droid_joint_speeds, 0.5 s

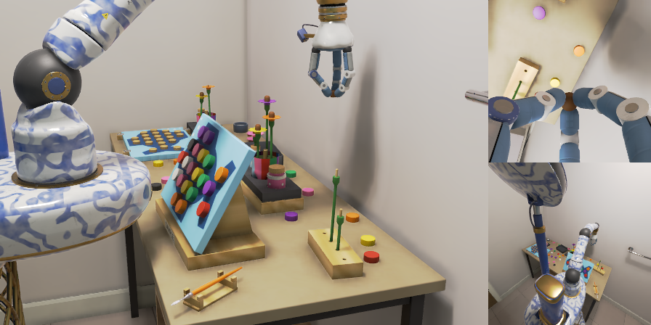R joints -15 43 -14 61 9 74 10, 645 78 307, 6 -1 -100, 99 -12 6, 9, tips 0 -13 146, 11 6 146, -10 6 146. Torso joints 570. Base. Camera 91 -1049 535, 28 91 -30, 95 -30 -1

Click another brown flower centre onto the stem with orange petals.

[0.00, 0.00, 0.00, 0.00, 0.00, 0.00, 0.00, 1.00, 0.000, 0.000, 0.000, 0.000, 0.000, 0.000, 0.000, 0.000, 0.000, 0.000, -0.001, 0.027, 0.000]
